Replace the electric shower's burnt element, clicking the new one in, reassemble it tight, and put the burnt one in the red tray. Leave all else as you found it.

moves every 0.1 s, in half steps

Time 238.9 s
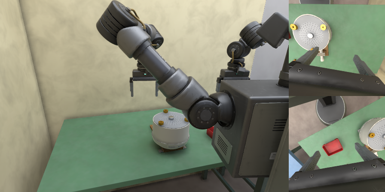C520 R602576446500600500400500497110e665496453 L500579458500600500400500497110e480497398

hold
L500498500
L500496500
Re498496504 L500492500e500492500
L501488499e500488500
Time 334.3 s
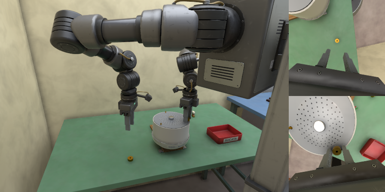C520 R555610452500600500566500575032e562516506 L484605427499600500477500403042e446504392

R500500500500624500500e504514501
R501500501500622500500e494488494
R501500501500622500500
R500498500500622500500e499496499
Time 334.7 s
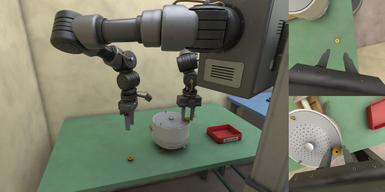C520 R555610452500600500600500501032e562515506 L484605427499600500477500403042e446504392

R500500497500622500500
R500500500500622500500
R501500501499622499500e499492499
R501500501500622500500e494484497
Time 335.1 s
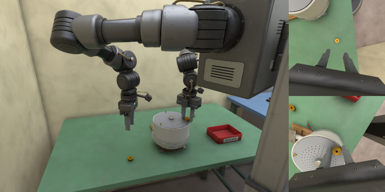C520 R555610452500600500568500427032e562517507 L484605427499600500477500403042e446504392

R500500500500608500467
R500500497500530500500
R500498500500444500500
R500498500500390500500e493482493
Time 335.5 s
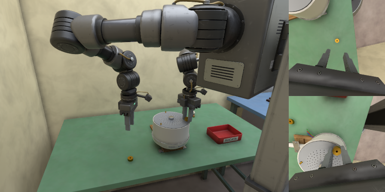C520 R555610452500600500564500423024e562516506 L484605427499600500477500403042e446504392

R500500500500378500500
R500500500500378500500
R500498500500376500500e493480493
R500498500500378500500
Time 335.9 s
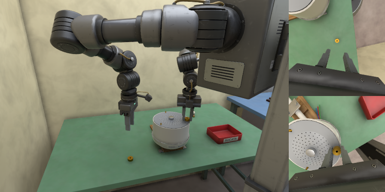C520 R555610452500600500600500496024e561512505 L484605427499600500477500403042e446504392

R500498500500376500500e500502497
R500498500500378500500
R500500500500378500500
R500500500500378500500
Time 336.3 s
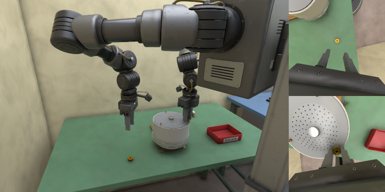C520 R555610452500600500570500571024e560512505 L484605427499600500477500403042e446504392

R500498500500378500500e501502501
R500498500500378500500e506514506
R500498500500378500500
R500498500500378500500
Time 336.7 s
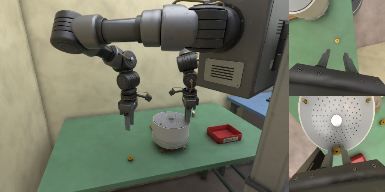C520 R555610452500600500495500600024e561513505 L484605427499600500477500403042e446504392

R500498500500376500500
R500498500500376500500e501502501
R500498500500376500500
R500498500500378500500
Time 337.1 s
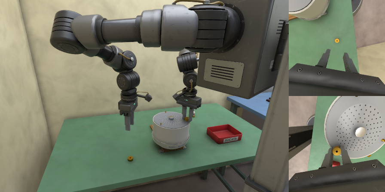C520 R555610452500600500422500563024e561512505 L484605427499600500477500403042e446504392

R500498500500378500500
R500498500500376500500e501502501
R500498500500376500500e506514506
R500498500500378500500
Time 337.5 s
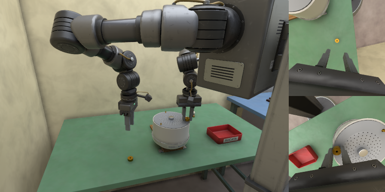C520 R555610452500600500401500484024e561512505 L484605427499600500477500403042e446504392

R500498500500378500500
R500498500500378500500
R500498500500386500500
R500498500500424500500
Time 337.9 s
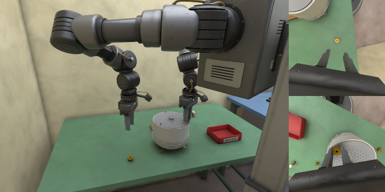C520 R555610452500600500442500419024e560510504 L484605427499600500477500403042e446504392

R500500500500468500500
hold
hold
R500500500500546500510
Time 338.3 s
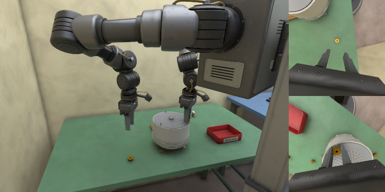C520 R555610452500600500446500416024e560510504 L484605427499600500477500403042e446504392

R500500500500592500509
R500500500500620500500
R503500500500624500500
R503500500500622500500e506514506
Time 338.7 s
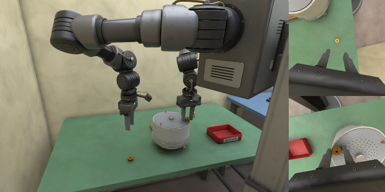C520 R555610452500600500402500480034e561513505 L484605427499600500477500403042e446504392

R501498499500622500500
R500500500500622500500
R500500500500624500500
R500500500500622500500
